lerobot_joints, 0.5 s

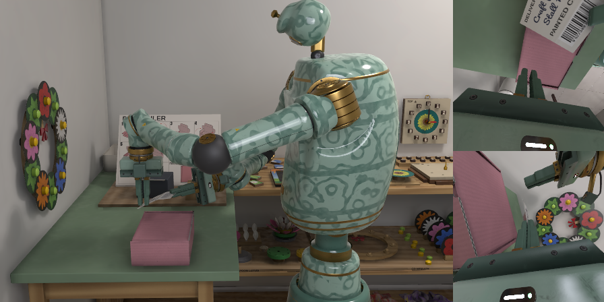R joints 30 30 -71 113 -32 -54 11, 471 -9 141, 88 45 -12, 16 -5 99, 0. L joints 75 18 -69 75 109 -122 4, 545 103 156, -1 1 -100, -100 0 1, 7. Torso joints 355. Base. Camera 315 1429 600, 0 -97 -22, -100 0 -1
{"right_j1.pos": 30.4, "right_j2.pos": 29.9, "right_j3.pos": -71.4, "right_j4.pos": 113.3, "right_j5.pos": -32.0, "right_j6.pos": -53.5, "right_j7.pos": 11.1, "right_grip.pos": 0, "left_j1.pos": 75.0, "left_j2.pos": 17.7, "left_j3.pos": -68.6, "left_j4.pos": 74.9, "left_j5.pos": 108.8, "left_j6.pos": -122.2, "left_j7.pos": 4.3, "left_grip.pos": 6, "t1.pos": 355.2, "forward.pos": 0.0, "left.pos": 0.0, "turn_left.pos": 0.0}

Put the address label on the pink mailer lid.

{"right_j1.pos": 34.1, "right_j2.pos": 30.1, "right_j3.pos": -77.2, "right_j4.pos": 108.7, "right_j5.pos": -39.9, "right_j6.pos": -38.5, "right_j7.pos": 13.0, "right_grip.pos": 0, "left_j1.pos": 75.0, "left_j2.pos": 17.7, "left_j3.pos": -68.6, "left_j4.pos": 75.0, "left_j5.pos": 108.8, "left_j6.pos": -122.2, "left_j7.pos": 4.3, "left_grip.pos": 8, "t1.pos": 355.0, "forward.pos": 0.0, "left.pos": 0.0, "turn_left.pos": 0.0}
